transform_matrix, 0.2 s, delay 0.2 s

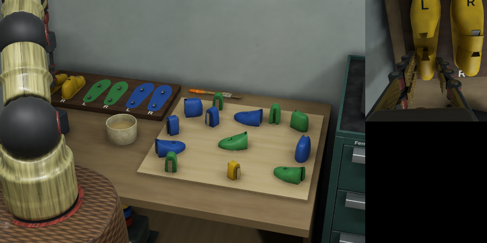R 746 368 847, 1 1 -100, -2 -100 -1, 32. Base. Camera -886 -600 1822, 81 24 -53, 27 -96 -2
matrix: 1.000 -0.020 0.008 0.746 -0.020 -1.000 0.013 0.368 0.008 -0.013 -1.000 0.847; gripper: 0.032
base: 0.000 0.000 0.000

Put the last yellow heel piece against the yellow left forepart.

matrix: 1.000 -0.019 0.009 0.746 -0.019 -1.000 0.011 0.369 0.009 -0.011 -1.000 0.840; gripper: 0.000
